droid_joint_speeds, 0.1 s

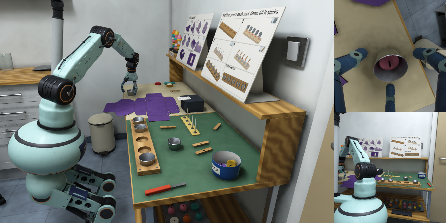R joints -54 42 73 0 54 -67, 317 530 35, -9 15 -98, -49 85 17, 87, tips 0 -51 147, 44 25 147, -45 26 146. Torso joints 152. Base. Camera 249 -1063 503, 19 91 -38, 98 -21 -1

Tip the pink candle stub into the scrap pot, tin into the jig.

[0.00, 0.00, 0.00, 0.00, 0.00, 0.00, 0.43, 0.000, 0.060, -0.010, -0.053, -0.032, 0.000, 0.052, -0.032, 0.000, 0.000, 0.000, 0.000, 0.00]
